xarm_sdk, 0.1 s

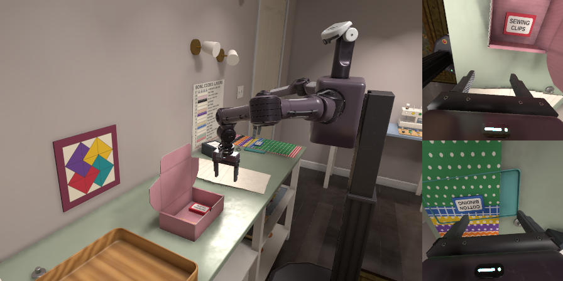R 574 -545 920, 9 1 -100, -3 100 1, 110. L 456 262 964, 0 -12 -99, 100 0 0, 81. Base. Camera 18 1323 1517, 42 -85 -32, -89 -45 4
right.set_servo_cartesian([574.2, -544.6, 920.5, 179.6, 4.9, -178.5])
right.set_gripper_position(849)
left.set_servo_cartesian([455.6, 261.6, 963.5, 180.0, 7.0, 90.0])
left.set_gripper_position(625)
base.move(0.0, 0.0, 0.0)

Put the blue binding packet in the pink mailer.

right.set_servo_cartesian([574.7, -543.6, 919.6, 179.6, 4.8, -178.6])
left.set_servo_cartesian([456.3, 262.4, 962.8, 180.0, 7.1, 90.0])
base.move(-1.1, -35.8, 0.1)
